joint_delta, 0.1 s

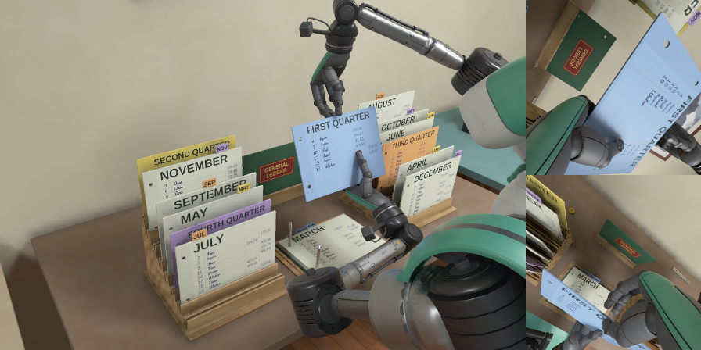R joints 118 34 -85 72 98 -108 52, 518 -161 374, -51 10 -85, 84 -18 -52, 12, tips 15 33 124, 24 60 125, 6 60 125, -10 39 64, -21 39 60. L joints 61 -1 -97 87 -63 -79 -94, 461 -189 271, 40 -30 86, -90 5 43, 0, tips 17 -39 124, 22 -52 126, 5 -50 124, -13 -47 121, -28 -49 109. Torso joints 258. Base. Camera -27 659 738, 60 -64 -48, -72 -69 2

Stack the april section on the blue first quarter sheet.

R549517470490504509468501t500500500i500500499m500500500r500501501l500500500 L483508483517523486490500t502471486i498521490m500506496r501503498l500500500 B500500500
